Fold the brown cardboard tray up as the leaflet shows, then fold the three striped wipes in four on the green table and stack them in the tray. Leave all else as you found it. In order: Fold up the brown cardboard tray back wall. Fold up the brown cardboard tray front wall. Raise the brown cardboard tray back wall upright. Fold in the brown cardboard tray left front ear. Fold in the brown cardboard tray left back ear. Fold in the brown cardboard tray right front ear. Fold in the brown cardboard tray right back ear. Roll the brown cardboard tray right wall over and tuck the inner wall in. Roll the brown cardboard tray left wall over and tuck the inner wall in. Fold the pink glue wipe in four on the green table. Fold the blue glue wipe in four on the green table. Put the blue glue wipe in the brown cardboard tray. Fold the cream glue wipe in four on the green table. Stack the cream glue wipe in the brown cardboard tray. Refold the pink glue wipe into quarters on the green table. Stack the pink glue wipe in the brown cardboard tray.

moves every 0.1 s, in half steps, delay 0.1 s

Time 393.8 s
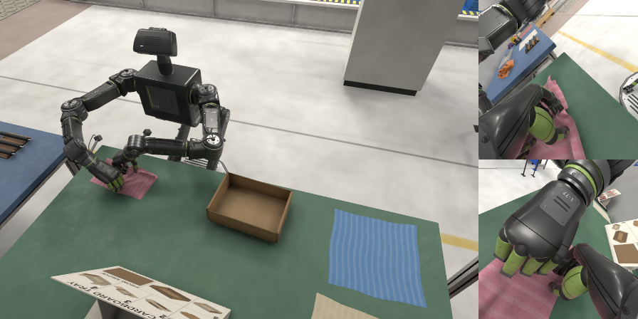C547 R366748450502600500594498466018t514525625i521557626m504558625r488557622l472559609e311706523 L373748473499600500594501467030t515484624i521439625m504438625r487445622l472441609e468714470

Rt500507500i500493499m500495500r500495500l500495500 Li500505500m500504500r500506500l500505500
Rt500507500i500493499m500495500r500495500l500495500 Li500505500m500504500l500505500
Rt500507500m500495500r500495500l500495500 Li500505500m500504500l500505500
Rt500502499m500495500r500496500l500496500 Li500505500m500504500l500504500
Rt501509498i500497499m500499499l500497500 Li500505499m500504500
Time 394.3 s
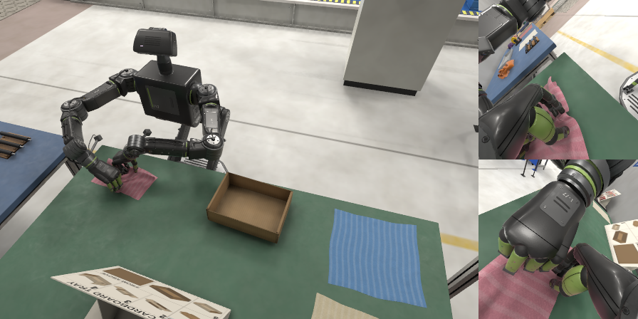C547 R366748450502600499594498466005t515530625i521549625m504551626r488550622l472552609e311706524 L373748473499600500594501467023t515484624i521446625m504445625r487453622l472448609e469714470

R500506502t502523493i499490496m501496497 Li500505499m500504500
Rt504537484i498483491m501493495 Li500504499m500504500
Rt506546476i497476488m501489494 L502504502m500504500
Lm500504500
Lt501482498i499504498m500501499
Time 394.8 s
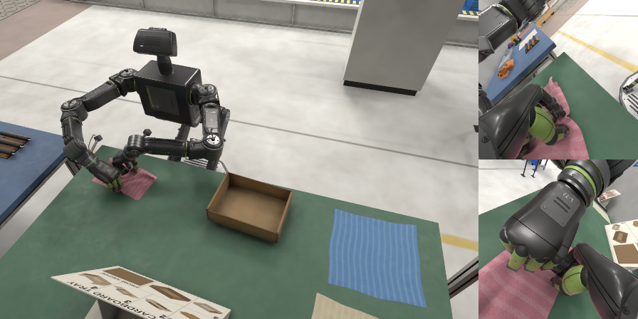C547 R366748451502600499594498466001t514534625i521549625m504550625r488547622l472549609e311706524 L373748473499600500594501467017t514483624i521452625m504451625r487453622l472451609e468714470

Rt507544476i497475487m501488494 Lt503467492i498511495m500504497
Rt507544475i497475486 Lt505454484i498518491m501508495
L502502500t506460482i498520489m501510495
hold
Rm503488494 Lt506461481i498521488m499512494
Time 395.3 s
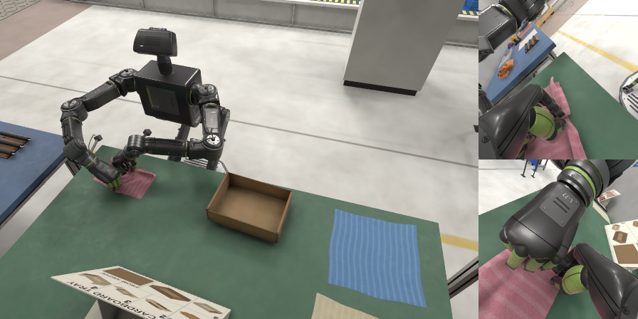C547 R366748451502600499594498466000t514535625i521550626m502549625r488547622l472549609e311706524 L373748472499600500594501467000t514469623i520455624m506453624r487454622l472451609e469714470

Lt506460480m501512494
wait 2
Rt506544475 Lt506459480
hold
R498504502 L502502502t506459479
R498498502 L502496502
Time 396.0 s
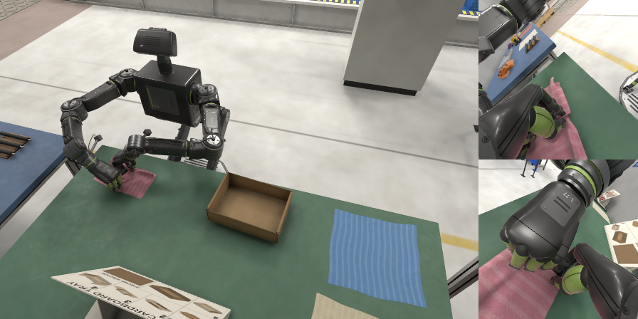C547 R366748450502600499594498466000t515535625i521550626m506550626r488547622l472549609e311706524 L373748472499600500594501467000t515468624i521453624m504453625r487453622l472451609e469714470

R500490502 L502488502
R500480502 L500478502
R500472502 L500472502
R502468502 L502470502
R502470502 L502470502
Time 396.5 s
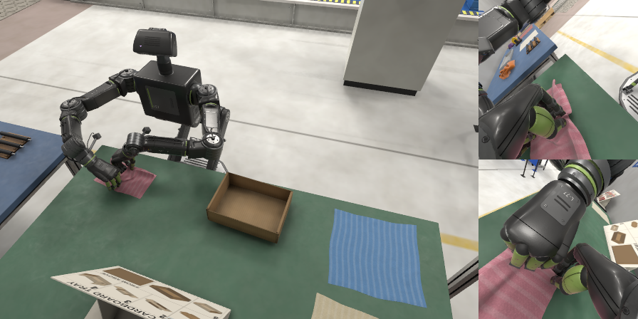C547 R366745450502600500594498466000t515535625i521550625m506550626r488547622l472549609e311704524 L373744472499600500594501467000t515468624i521453624m504453625r487453622l472451609e468712470

R502470502 L500470502
R500470502 L500470502
R500470502 L500470502
R502470502 L502470502
R502470502 L502470502
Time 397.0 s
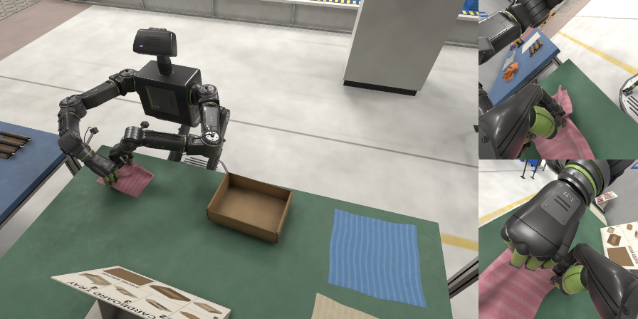C547 R366737450502600500594498466000t515535625i521550625m506550626r488547622l472549609e312701523 L373736472499600500594501467000t515468624i521453624m504453625r487453622l472451609e467708470

R500474502 L500474502
R500480502 L500480502
R500486502 L500486502
hold
hold
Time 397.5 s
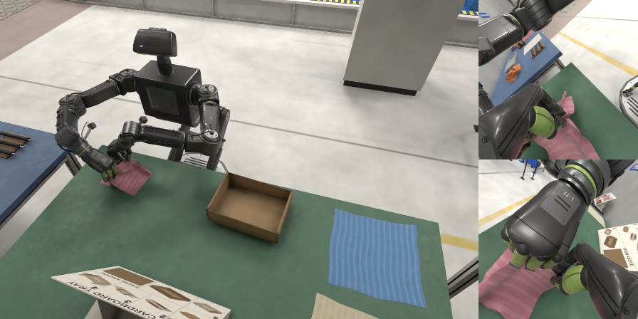C547 R366731450502600500594498466000t515535625i521550625m506550626r488547622l472549609e313698523 L374731472499600500594501467000t515468624i521453624m504453625r487453622l472451609e466706470

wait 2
R499490504 L500492502
R499482504e502486502 L500484502
R500474502 L499474504
R498470502 L499468504e494478501
R499466504 L500466502
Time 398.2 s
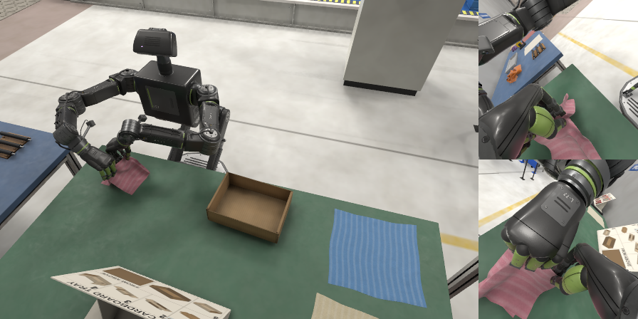C547 R365728450502600500594498466000t515535625i521550625m506550626r488547622l472549609e313696523 L373728473499600500594501467000t515468624i521453624m504453625r487453622l472451609e466704470

R499468504 L498468502
R500468502 L498468502
R498466502 L498468502
R497466505 L497466503
R497468505 L497468505
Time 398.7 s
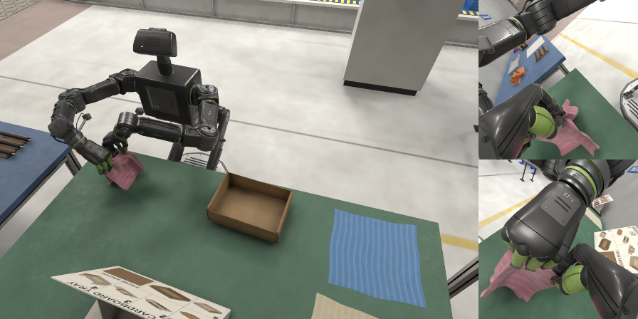C547 R365720451502600500594498466000t515535625i521550625m506550626r488547622l472549609e315692523 L373719473499600500594501467000t515468624i521453624m504453625r487453622l472451609e464699470

R492468507 L494468507
R490470508 L490470508
R490470510 L488470510
R489470512 L490472510
R492476510 L492476509
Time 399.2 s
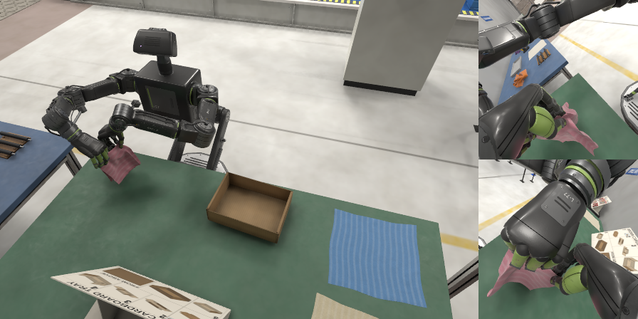C547 R363712452502600500594498466000t515535625i521550625m506550626r488547622l472549609e316688524 L371711474499600500594501467000t515468624i521453624m504453625r487453622l472451609e460695471

R494484507 L494482507
R497492503e502490502 L497490503
hold
hold
R502498502
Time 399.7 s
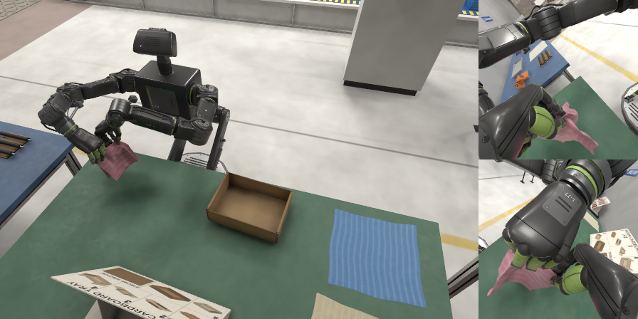C547 R361708453502600500594498466000t515535625i521550625m506550626r488547622l472549609e315686525 L369708475499600500594501467000t515468624i521453625m504453625r487453622l472451609e458692471

hold
hold
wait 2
R497500505500500502500 L499500506501500506500
R492504510501498504500 L496502507503500513500
R489508514503498507500 L496504507508500520500e528528496
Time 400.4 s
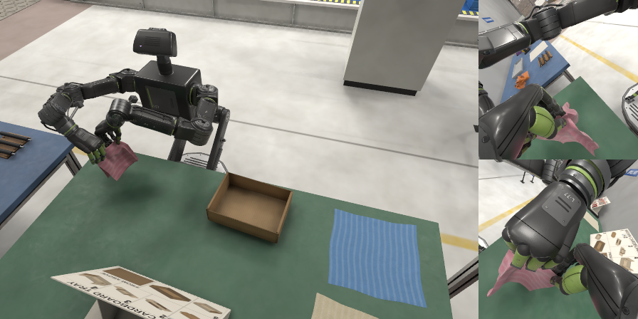C547 R361709453502600500594498466000t515535625i521550625m506550626r488547622l472549609e315686525 L369708476497600501594503467000t515468624i521453625m504453625r487453622l472451609e459693471

R488514516502500509500 L494506509511500527500
R491516514502500509500 L494506511510500529500
R494518511 L491508512510500529500
R499520506502500502500 L494510511510500531500
R503522503 L496512507510500529500
